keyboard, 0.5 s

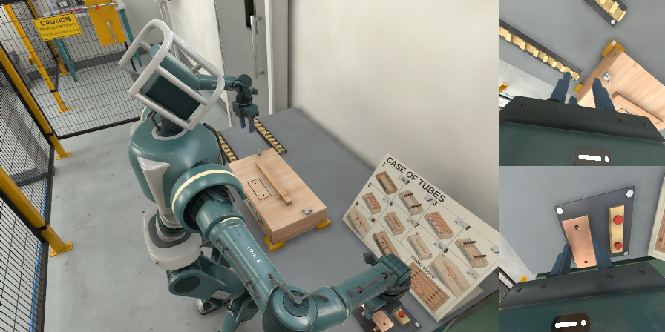R 278 879 369, -1 100 0, 90 1 43, 39. L -69 749 1114, 0 100 2, 71 1 -70, 42. Base. Camera 941, -5 66 75, 100 8 0

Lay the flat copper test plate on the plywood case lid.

R> a40 r80 w64 x10
